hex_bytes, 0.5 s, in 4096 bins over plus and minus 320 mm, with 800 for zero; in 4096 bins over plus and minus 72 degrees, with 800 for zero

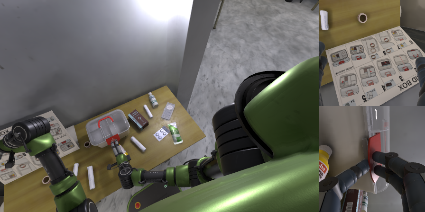R -260 836 280, -50 4 86, -2 -100 3, 1, tips 0 -9 145, 12 9 147, -12 9 147. L -570 623 155, -38 91 -13, -89 -40 -20, 126, tips 0 75 145, 12 -74 147, -12 -74 147. Base. Camera 947, 0 84 54, 100 0 0

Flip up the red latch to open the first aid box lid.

8018528018217F87FBFFF8008088028007F97FC800800800800800800800800800000800800800800800800800800800800800800
